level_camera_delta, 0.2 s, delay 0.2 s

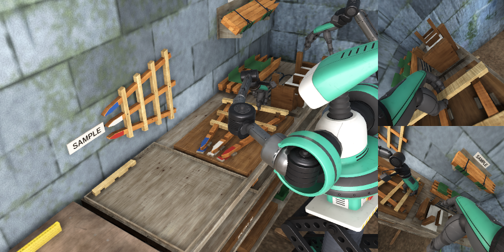R 518 615 1486, 0 100 0, -71 0 71, 96, tips 15 -12 123, 21 106 124, 4 106 125, -13 107 122, -28 104 102. L 283 875 1489, -2 100 0, -57 -1 -82, 17, tips 15 -30 124, 23 -61 125, 6 -61 125, -10 -43 56, -22 -42 51. Base. Camera 959, -3 54 84, 100 6 0

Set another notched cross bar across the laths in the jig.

R499499499 L501504502501500500485t502481493i499508497m499511494r500499500l500500500 B500500500
